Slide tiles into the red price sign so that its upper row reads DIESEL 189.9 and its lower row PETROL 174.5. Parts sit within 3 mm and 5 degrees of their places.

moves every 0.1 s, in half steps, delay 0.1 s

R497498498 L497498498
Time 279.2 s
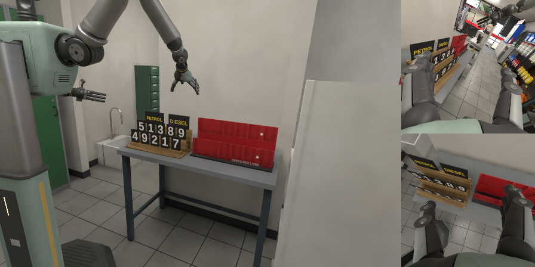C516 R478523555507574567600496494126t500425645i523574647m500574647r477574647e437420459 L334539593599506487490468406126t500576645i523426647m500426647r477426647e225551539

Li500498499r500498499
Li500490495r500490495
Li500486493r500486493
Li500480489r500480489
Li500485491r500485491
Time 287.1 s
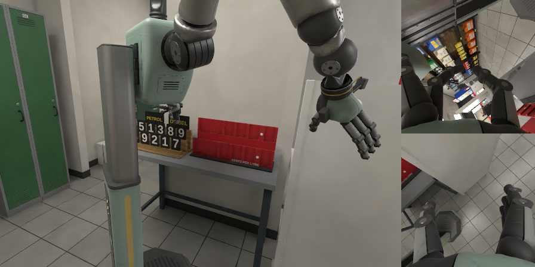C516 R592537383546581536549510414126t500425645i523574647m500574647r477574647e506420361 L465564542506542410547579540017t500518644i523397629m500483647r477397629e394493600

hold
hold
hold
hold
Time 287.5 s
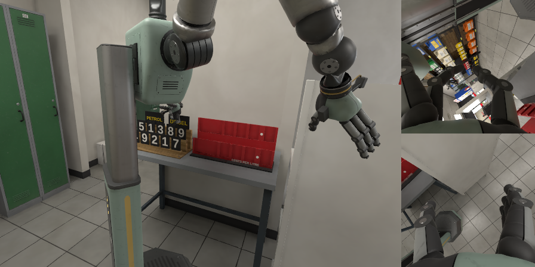C516 R591536384546581536549510413126t500425645i523574647m500574647r477574647e506420360 L464564543506542409547579540017t500518644i523397629m500483647r477397629e395493600

hold
hold
hold
hold
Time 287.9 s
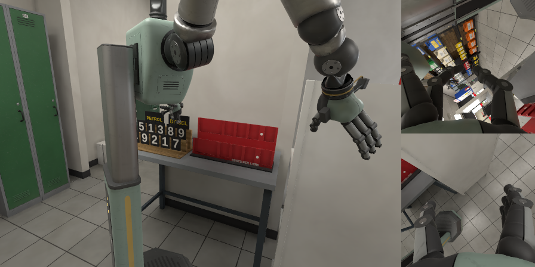C516 R592536384546581536549510413126t500425645i523574647m500574647r477574647e507420360 L465564542506542409547579540017t500518644i523397629m500483647r477397629e395494600

hold
hold
L496500505
L493504515501498498500
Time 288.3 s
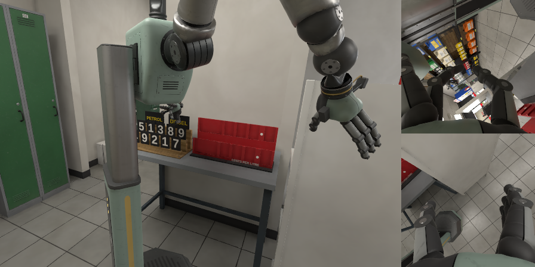C516 R592536384546581536549510413126t500425645i523574647m500574647r477574647e507420360 L465564543506542409547579540017t500518644i523397629m500483647r477397629e395493600

L487508526504498495500
L480512538507498495500
L476514553508496493500
L468514566511494493500e494448501
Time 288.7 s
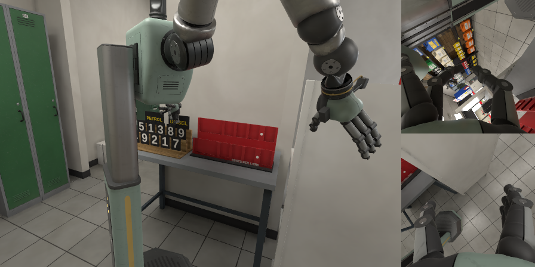C516 R592536384546581536549510413126t500425645i523574647m500574647r477574647e507420360 L462567550509545411549576543017t500518644i523397629m500483647r477397629e395489600

L455514579513492493500e488440499
L447510590516490490500e487438490
L432508599519488489500e481438485
L417502608523486487500e476432479
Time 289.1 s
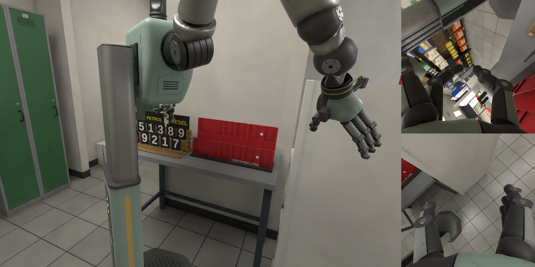C516 R592536384546581536549510413126t500425645i523574647m500574647r477574647e506420360 L453570568518553417551568554017t500518644i523397629m500483647r477397629e393477599

L402490614527486485500e470430471
L386480612531486486500e467432464
L374472605533486488500e461436456
L364464592533486488500e459444452
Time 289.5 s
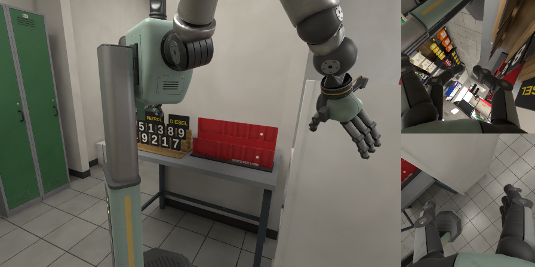C516 R592536384546581536549510413126t500425645i523574647m500574647r477574647e506420360 L430567594533566432550549572017t500518644i523397629m500483647r477397629e386462593

L357458575534488489500e458448447
L350452560535488492500e457450441
L357452540532488492500e460460441
L361452525531490494500e462468442
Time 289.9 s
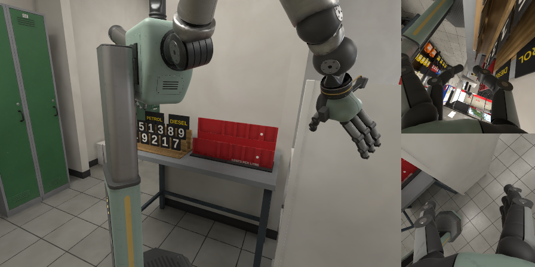C516 R592536384546581536549510413126t500425645i523574647m500574647r477574647e507420360 L399558611544577454545525586017t500518644i523397629m500483647r477397629e377450582

L374458508527492495500e465476447
L387464498522494497500e470482451
L408470491518494499500
L432478490514496498500
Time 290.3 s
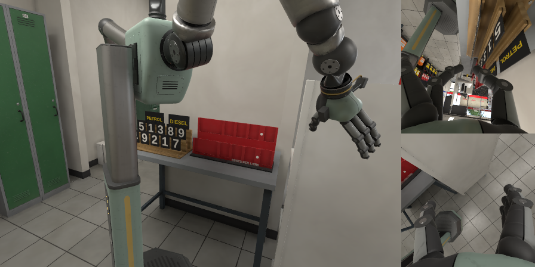C516 R591536384546581536549510413126t500425645i523574647m500574647r477574647e507420360 L372550613549583473541506591017t500518644i523397629m500483647r477397629e369444570

L452484490510498500500
L475492493504498501500
L492496497
hold
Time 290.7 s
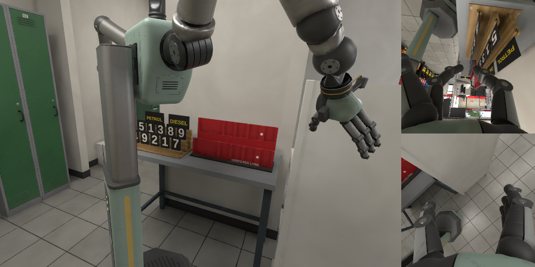C516 R591536384546581536549510413126t500425645i523574647m500574647r477574647e507420360 L363547611550584479539500592017t500518644i523397629m500483647r477397629e366443564

hold
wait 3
L501500498
L503500500
hold
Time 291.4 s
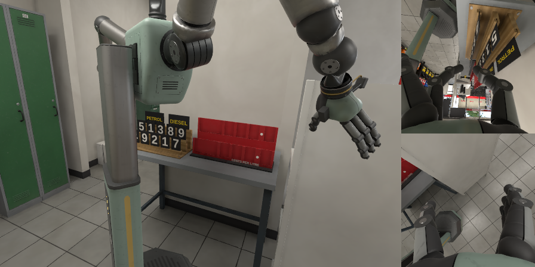C516 R591536384546581536549510413126t500425645i523574647m500574647r477574647e507420360 L363547611550584479539500592017t500518644i523397629m500483647r477397629e366443564

hold
L503498500
L510494503
L520494510
